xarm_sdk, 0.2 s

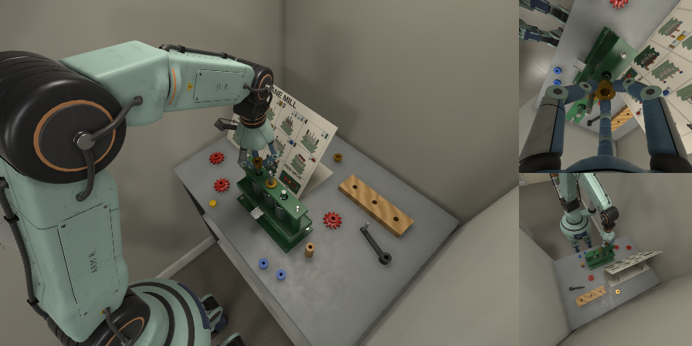R 439 130 1088, -2 0 -100, 100 9 -2, 25, tips 0 -21 146, 18 10 145, -18 10 145. Base. Camera 193 -245 1659, 32 48 -82, 77 -63 -7
arm.set_servo_cartesian([439.4, 129.8, 1088.0, -179.0, -0.3, 95.1])
arm.set_gripper_position(150)
arm.move_thumb(0.0, -20.9, 145.5)
arm.move_index(18.0, 9.7, 145.4)
arm.move_middle(-17.5, 10.1, 144.9)
base.move(0.0, 0.0, 0.0)

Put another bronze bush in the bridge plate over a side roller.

arm.set_servo_cartesian([440.0, 129.6, 1083.2, -179.0, -0.3, 95.1])
arm.set_gripper_position(63)
arm.move_thumb(0.0, -5.2, 138.4)
arm.move_index(-1.2, -1.9, 134.4)
arm.move_middle(1.0, -0.9, 135.0)
base.move(-0.2, 0.0, 0.0)
